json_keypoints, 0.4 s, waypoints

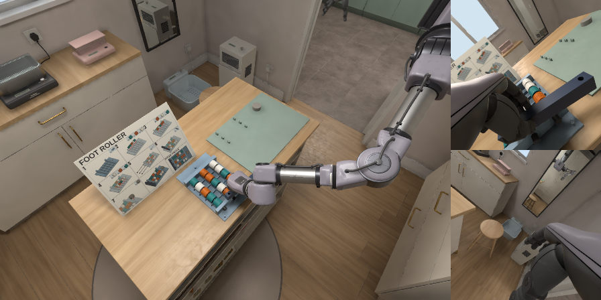R 487 -386 1201, 0 0 -100, 100 0 0, 96, tips 15 -12 123, 26 105 124, 5 106 125, -16 106 122, -40 102 103. L 379 642 948, 12 -6 -99, -96 25 -13, 15, tips 15 -32 124, 22 -61 125, 5 -61 125, -12 -43 56, -28 -40 51. Base. Camera 153 1038 1837, 35 -47 -81, -80 -60 0
{"right": {"points": [486.7, -386.3, 1321.2, 428.8, -386.2, 1201.2, 544.8, -386.2, 1201.2], "thumb": [15.0, -12.1, 123.1], "index": [25.9, 105.4, 124.4], "middle": [5.0, 106.3, 125.3], "ring": [-16.1, 106.2, 121.7], "little": [-39.7, 102.0, 103.2]}, "left": {"points": [364.0, 648.9, 1066.9, 362.3, 646.4, 945.7, 395.4, 637.7, 950.3], "thumb": [14.6, -31.8, 123.7], "index": [21.7, -61.3, 125.1], "middle": [5.0, -61.4, 125.0], "ring": [-11.8, -42.8, 56.1], "little": [-27.7, -40.1, 50.9]}, "base": [0.0, 0.0, 0.000]}

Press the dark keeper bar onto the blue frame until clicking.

{"right": {"points": [487.0, -386.4, 1321.3, 429.0, -386.4, 1201.3, 545.0, -386.3, 1201.3], "thumb": [15.0, -12.0, 123.1]}, "left": {"points": [348.2, 704.1, 1034.2, 353.7, 700.7, 914.0, 373.4, 698.4, 916.6], "thumb": [17.8, -53.6, 115.4], "index": [20.7, -49.6, 121.1], "middle": [5.0, -51.4, 120.4], "ring": [-11.6, -42.0, 55.7], "little": [-27.5, -40.2, 50.9]}, "base": [-0.1, 0.0, 0.000]}
